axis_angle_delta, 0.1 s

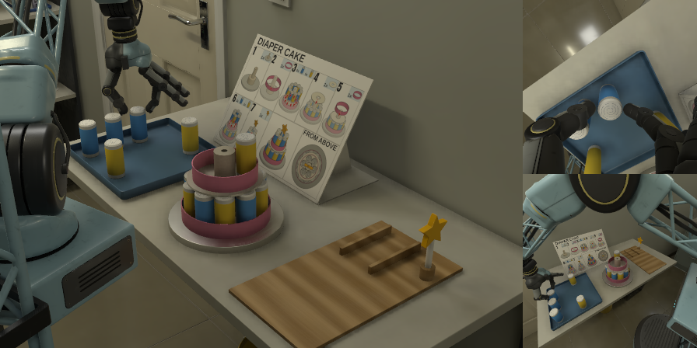R 753 443 103, 4 -5 -100, 59 -80 7, 44, tips 0 -35 176, 30 125 156, 0 32 178, -30 124 157. Base. Camera -499 -827 839, 72 51 -47, 57 -82 0

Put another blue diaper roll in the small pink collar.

position: 0.0 0.0 -0.5; rotation: 0.52 -0.85 0.05 0.1; gripper: 2.4; thumb: 0.0 1.2 -0.3; index: 0.0 -0.6 0.5; middle: 0.0 -1.8 -0.5; ring: 0.0 -0.5 0.4
base: 0.0 0.0 0.0
